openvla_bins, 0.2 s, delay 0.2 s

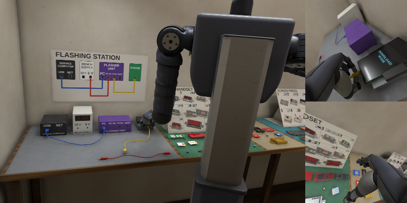R 479 -69 1230, -9 96 27, 18 -25 95, 96, tips 15 -12 123, 21 106 124, 4 106 125, -13 107 122, -28 104 102. L -32 159 1310, -15 93 33, 94 2 34, 2, tips 16 -34 107, 18 -58 108, 6 -45 62, -10 -43 56, -22 -42 51. Base. Camera 1341, 8 -96 -27

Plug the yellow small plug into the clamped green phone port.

128 128 128 128 128 128 255 128 128 128 128 128 128 128 128 128 128 128 128 128 128 128 128 128 128 128 128 128 0 128 128 128 128 128 128 128 128 128 128 128 128 128 128 128 128 128 128
